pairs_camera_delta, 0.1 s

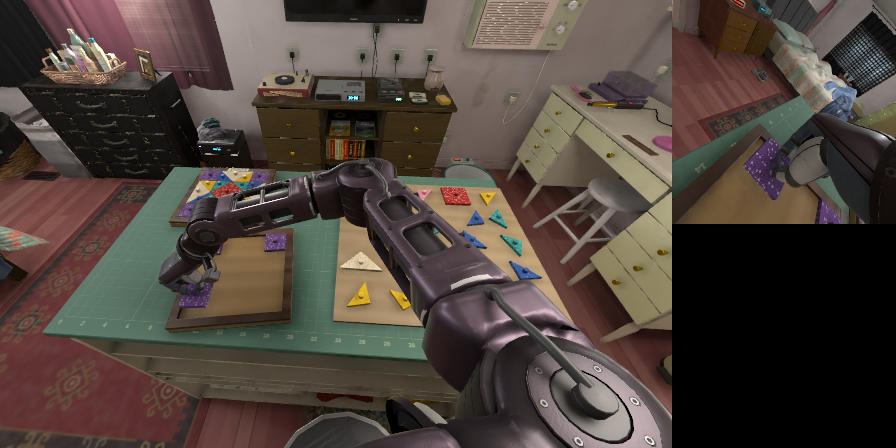R -298 138 545, 0 67 74, -98 16 -14, 3, tips 13 27 105, 13 47 106, 6 37 57, -8 34 52, -18 34 46. Base. Head -28 48. Camera 1421, 0 -67 -74

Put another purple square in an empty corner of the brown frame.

position x=-11 y=+11 z=+3 rotation rx=+0.1 ry=+0.3 rz=+0.2 grip=-3 thumb thumb_x=+0 thumb_y=+6 thumb_z=-1 index index_x=+1 index_y=-6 index_z=-2 middle middle_x=+0 middle_y=+0 middle_z=+0 ring ring_x=+0 ring_y=+0 ring_z=+0 little little_x=+0 little_y=+0 little_z=+0 | base forward=+0 left=+0 turn_left=+0.0
